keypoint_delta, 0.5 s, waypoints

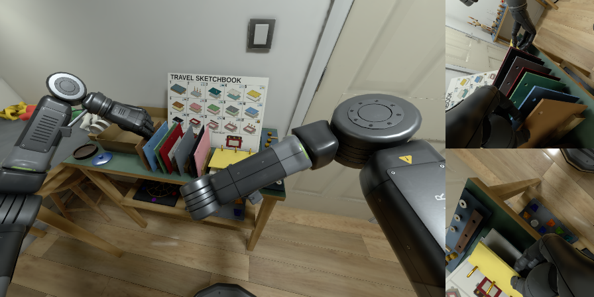R 24 396 320, 21 13 97, 12 98 -16, 0, tips 14 39 124, 20 53 125, 3 52 124, -13 49 122, -27 51 110. L -277 327 424, 8 91 42, -98 0 19, 0, tips 15 -36 125, 16 -58 126, 6 -43 74, -10 -40 66, -21 -39 60. Base. Head 4 33. Camera 1258, -1 68 73, 100 1 0

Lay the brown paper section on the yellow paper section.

R500500500499494501500505499t500496500i500504500m500503500r500504500l500503500 L500500500t501484495i503516495m500500497r500500497l500500497 B500500500
